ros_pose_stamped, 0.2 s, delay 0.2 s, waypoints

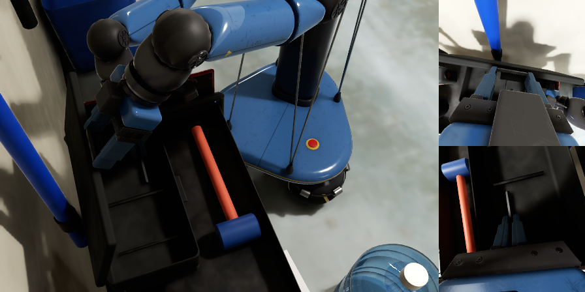R 672 -129 896, 42 40 -82, 68 -73 0, 9. L 777 -100 1090, 45 -45 -77, -71 -70 0, 60. Camera 1042 229 1685, -48 -23 -85, -43 90 0
right_pose: {position: {x: 0.6724, y: -0.1293, z: 0.8961}, orientation: {x: -0.887, y: -0.349, z: -0.283, w: 0.112}}
right_gripper: {position: 0.0087}
left_pose: {position: {x: 0.7772, y: -0.1003, z: 1.0903}, orientation: {x: 0.868, y: -0.361, z: 0.314, w: 0.131}}
left_gripper: {position: 0.0599}

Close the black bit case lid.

right_pose: {position: {x: 0.6724, y: -0.1290, z: 0.8941}, orientation: {x: -0.888, y: -0.349, z: -0.280, w: 0.110}}
right_gripper: {position: 0.0228}
left_pose: {position: {x: 0.7759, y: -0.0992, z: 1.0915}, orientation: {x: 0.867, y: -0.364, z: 0.315, w: 0.130}}
left_gripper: {position: 0.0566}
